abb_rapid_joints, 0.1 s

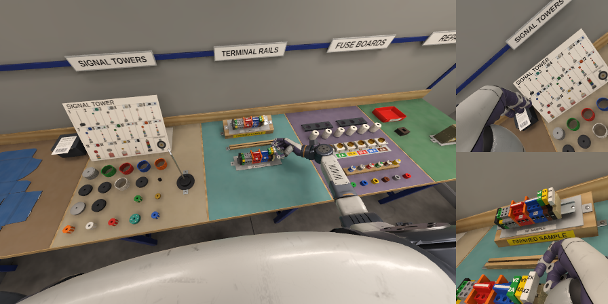R joints 8 32 2 70 100 -60 -16, 540 -303 72, 0 87 -49, 100 1 1, 21, tips 17 22 107, 17 71 108, 6 44 68, -10 41 60, -21 40 55. L joints -44 83 90 108 92 -99 12, 378 506 522, 0 0 -100, -100 0 0, 96, tips 15 12 123, 21 -106 124, 4 -106 125, -13 -107 122, -28 -104 102. Torso joints 821. Base. Head -9 54. Camera 122 -11 702, 58 -9 -81, -15 -99 0
T_ROB_R: MoveAbsJ [8.1,31.7,1.8,69.6,99.9,-60.5,-16.1], vmax, fine, tool0;
T_ROB_R: g_MoveTo 20.6;
T_ROB_R: Set_thumb [16.6,21.6,106.5];
T_ROB_R: Set_index [16.8,70.8,107.8];
T_ROB_R: Set_middle [6.5,43.6,68.2];
T_ROB_R: Set_ring [-10.2,40.9,60.4];
T_ROB_R: Set_little [-21.1,40.0,54.5];
T_ROB_L: MoveAbsJ [-43.7,83.1,90.3,108.4,92.0,-99.4,11.6], vmax, fine, tool0;
T_ROB_L: g_MoveTo 96.0;
T_ROB_L: Set_thumb [15.0,12.0,123.1];
T_ROB_L: Set_index [21.1,-105.7,124.2];
T_ROB_L: Set_middle [4.0,-106.2,125.3];
T_ROB_L: Set_ring [-12.6,-106.9,121.5];
T_ROB_L: Set_little [-28.2,-104.4,102.2];
Set_torso [820.8];
Set_base [0.0,0.0,0.0];
Set_head [-8.5,54.4];

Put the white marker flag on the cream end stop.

T_ROB_R: MoveAbsJ [8.2,31.5,1.7,69.2,99.8,-60.5,-16.5], vmax, fine, tool0;
T_ROB_R: g_MoveTo 17.5;
T_ROB_R: Set_thumb [16.8,23.2,105.3];
T_ROB_R: Set_index [17.1,67.9,107.1];
T_ROB_R: Set_middle [6.5,43.6,68.3];
T_ROB_R: Set_ring [-9.6,40.4,61.0];
T_ROB_R: Set_little [-20.5,39.9,54.4];
Set_head [-8.4,54.4];
